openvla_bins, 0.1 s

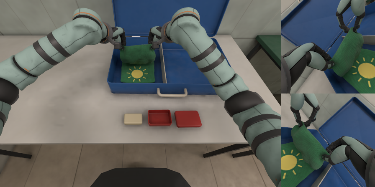R 49 -204 530, -16 36 92, -34 -89 29, 2, tips 14 34 103, 17 49 105, 4 49 105. L -76 -202 530, 15 36 92, -34 89 -30, 1, tips 14 -33 104, 15 -48 106, 3 -47 104. Base. Head 0 44. Camera 497, 0 -55 -83

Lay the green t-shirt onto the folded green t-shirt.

128 131 129 128 128 128 0 128 128 128 128 128 128 128 128 128 128 131 129 126 127 126 0 128 128 128 128 128 128 128 128 128 128 128 128 128 128
